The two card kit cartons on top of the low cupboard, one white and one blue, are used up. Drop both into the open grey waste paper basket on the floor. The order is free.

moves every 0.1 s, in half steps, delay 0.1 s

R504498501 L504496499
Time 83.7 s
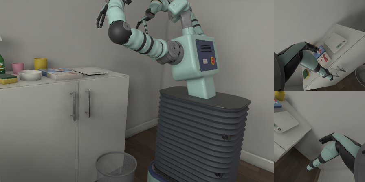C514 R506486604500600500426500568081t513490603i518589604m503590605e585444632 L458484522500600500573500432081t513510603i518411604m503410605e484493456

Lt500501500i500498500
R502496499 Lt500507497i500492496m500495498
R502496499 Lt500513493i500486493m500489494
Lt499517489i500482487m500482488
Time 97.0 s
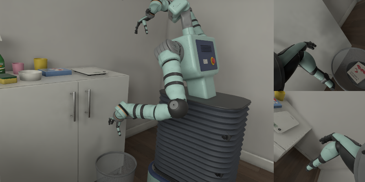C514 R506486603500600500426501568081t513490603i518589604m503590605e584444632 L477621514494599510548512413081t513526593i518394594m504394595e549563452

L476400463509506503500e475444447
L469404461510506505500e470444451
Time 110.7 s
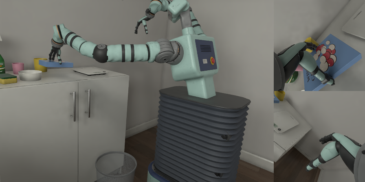C514 R506486604500600500426501568081t513490603i518589604m503590605e585443632 L386536545499600500570500428081t513520598i518401598m503401600e462516490

L579484424502504499500
L582494420501504498500
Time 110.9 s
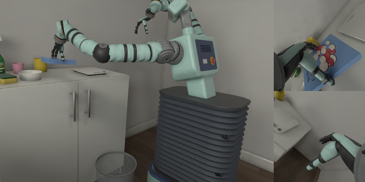C514 R506486603500600500426501568081t513490603i518589604m503590605e585444632 L393534537498600500569501427081t513520598i518401598m503402600e467515476

L584496424499506496500
L585496428499506496500e558502417
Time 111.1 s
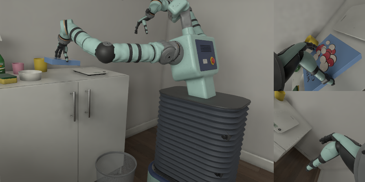C514 R506486603500600500426501568081t513490603i518589604m503590605e585444632 L402534528498600500568501426081t513520598i518401598m503402600e474512464

L584498426501506496500
L583498422499504496500
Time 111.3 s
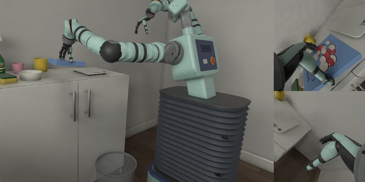C514 R506486604500600500426501568081t513490603i518589604m503590605e585444632 L411534521499600500566501425081t513520598i518401598m503402600e480516456

L583498422499504498500
L583502422499504498500
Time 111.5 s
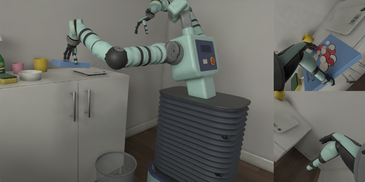C514 R506486604500600500426501568081t513490603i518589604m503590605e585444632 L420534512499600501565501424081t513520598i518402598m503402600e488522450

R504498501 L584510424497504497500
L583522431497506497500
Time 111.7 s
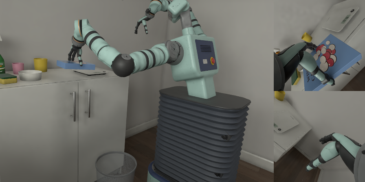C514 R506486603500600500426501568081t513490603i518589604m503590605e585444632 L429535504498600501564502423081t513520598i518402598m503402600e496527445

L583536437499506496500e579554470
L580552446499506496500i498519506m501511503
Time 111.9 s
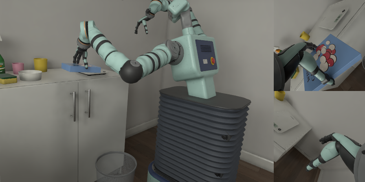C514 R506486604500600500426501568081t513490603i518589604m503590605e585444632 L438538497498600500562501422081t513520598i518402598m503402600e505534441

L573568459
L563582473499504498500
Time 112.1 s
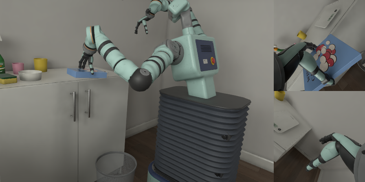C514 R506486604500600500426501568081t513490603i518589604m503590605e585444632 L446545491499600500561501421081t513520598i518401598m504402600e514541440

L555592487499506498500e571578520
L544598501e559580536
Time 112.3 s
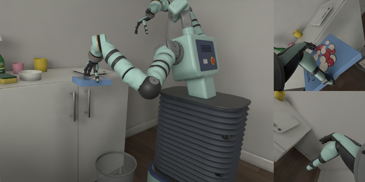C514 R506486604500600500426501568081t513490603i518589604m503590605e585444632 L452555489499600500559501420081t513520598i517401598m504402601e523550442

L533598513499504498500e551576545
L527598519499504498500e545572553
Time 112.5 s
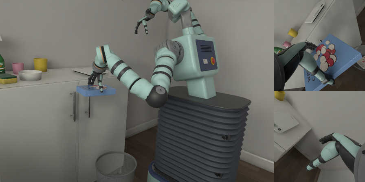C514 R506486604500600500426500568081t513490603i518589604m503590605e585444632 L456566490499600500558501419081t513520598i517401598m504402601e529558447

L524600524499504498500e544570562
L523600528500504500500e544564568
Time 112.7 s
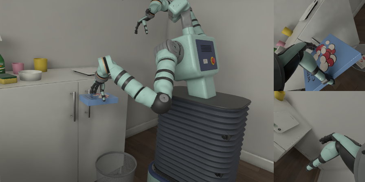C514 R506486604500600500426500568081t513490603i518589604m503590605e585444632 L459578492500600500557500418081t513520598i517401598m504402601e534566454

L524598530e545558572
L526596532500502500500e546550574
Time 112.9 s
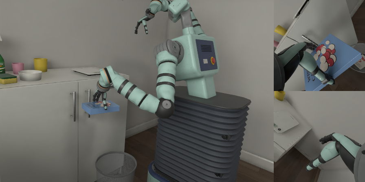C514 R506486604500600500426500568081t513490603i518589604m503590605e585444632 L461589495500600500556500417081t513520598i517401598m504402601e540573462

L529594533e543534560
L530594537498502501500e542514529
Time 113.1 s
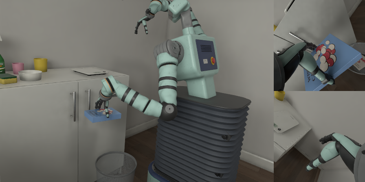C514 R506486604500600500426500568081t513490603i518589604m503590605e585444632 L464600499500600501555501417081t513520598i517401598m504402601e545577469

R504496499 L531592539498504501500t499475507i500519506e536500508
L534588542e529494499
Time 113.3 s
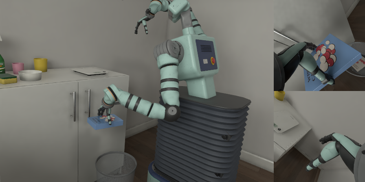C514 R506486604500600500426501568081t513490603i518589604m503590605e585444632 L467612503500600500554500416081t513520598i517401598m504402601e549577470

L539586547e524492495
L540584548e517492493
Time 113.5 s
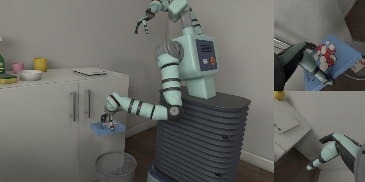C514 R506486603500600500426500568081t513490603i518589604m503590605e585444632 L470622508500600500554500416081t513520598i518401598m504402601e552576470

L540582548e506494492
L537586545e493498492
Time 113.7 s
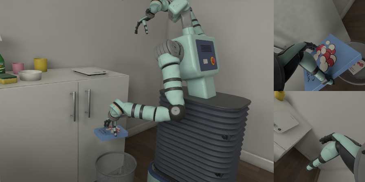C514 R506486604500600500426500568081t513490603i518589604m503590605e585444632 L475632514500600500554500416081t512520598i518401598m504402601e553576469

L533590540e485504500
L526594532e475508506
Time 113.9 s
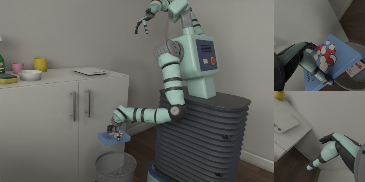C514 R506486604500600500426500568081t513490603i518589604m503590605e584444632 L478642519500600500554500416081t512520598i518401598m504402601e552576469

L522594523e469512516
L515588514t502475507e470516524
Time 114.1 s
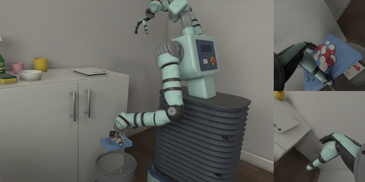C514 R506486604500600500426500568081t513490603i518589604m503590605e585444632 L481653522500600500554500416081t512520598i518401598m504402601e548577471

L509574508e468516524
L505558503e468514520
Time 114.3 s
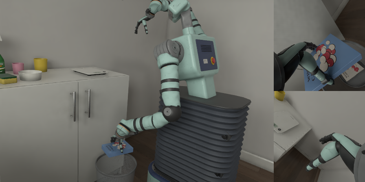C514 R506486604500600500426500568081t513490603i518589604m503590605e585444632 L482663524500600500554500416081t513520598i518401598m504402601e545579474

L500542500
L499520498
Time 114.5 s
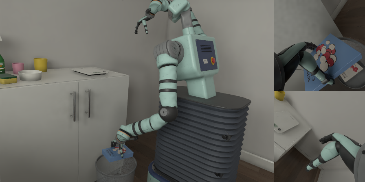C514 R506486604500600500426500568081t513490603i518589604m503590605e585444632 L483669524500600500554500416081t513520598i518401598m504402601e542580475

hold
L502496499
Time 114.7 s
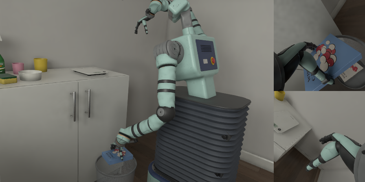C514 R506486604500600500426500568081t513490603i518589604m503590605e585444632 L482671524500600500554500416081t513520598i518401598m504402601e541580475

hold
L501496502t499481506i499515505m500508501
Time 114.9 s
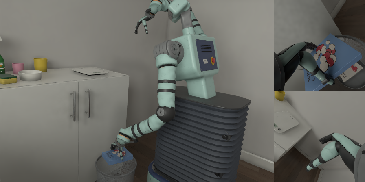C514 R506486604500600500426500568081t513490603i518589604m503590605e585444632 L483671524500600500554500416081t513520598i518401598m504402601e541580475

Lt500494503i499505502m500503501
L500494500t500501500i500499500m500499500
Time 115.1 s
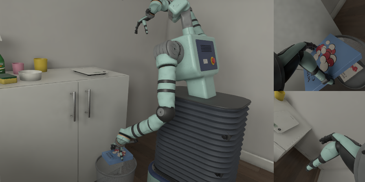C514 R506486604500600500426500568081t513490603i518589604m503590605e585444632 L482672524500600500554500416081t513521598i518401598m504401600e541580475

L502492499t499501499i500499499m500499499
L502488499t502502498i500498498m500498498
